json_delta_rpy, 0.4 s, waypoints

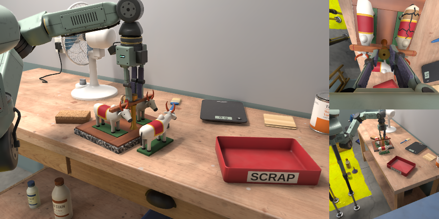R 624 -124 144, 0 0 -100, 99 -14 0, 27. Base. Camera -98 -557 417, 85 38 -36, 42 -91 2

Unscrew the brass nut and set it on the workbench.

{"arm": {"position": {"x": -0.1, "y": 0.0, "z": -0.6}, "rotation": {"roll": 0.0, "pitch": 0.0, "yaw": 7.4}, "grip": 0.17}, "base": {"forward": -0.3, "left": 0.4, "turn_left": 0.0}}
